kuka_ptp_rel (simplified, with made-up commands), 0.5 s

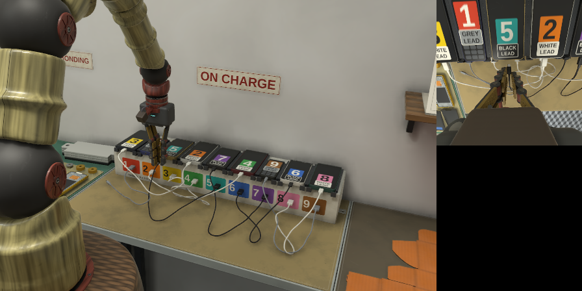R joints -2 23 33 80 0 41 10, 655 17 121, 3 0 -100, -14 -99 0, 10. Torso joints 268. Base. Camera -448 -409 682, 89 20 -40, 23 -97 3

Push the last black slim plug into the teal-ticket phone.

PTP_REL {A1 0.00, A2 1.17, A3 -0.52, A4 -1.41, A5 -0.10, A6 0.45, A7 0.07}
GRIP(0.5)
